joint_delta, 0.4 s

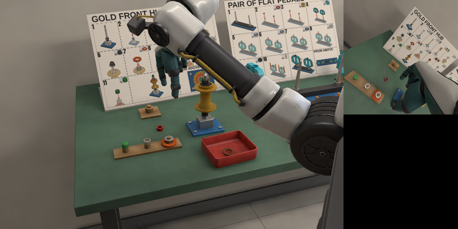R joints 21 6 103 -17 -95 33, 502 -323 157, 0 0 -100, 77 -64 0, 35, tips 14 12 125, 15 81 126, 7 43 74, -10 41 66, -21 40 59. Torso joints 457. Base. Camera 164 245 458, 44 -75 -50, -87 -49 -4

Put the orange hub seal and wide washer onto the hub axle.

R445461360428661616499t500500500i500500500m500500500r500499500l500499501 B500500500
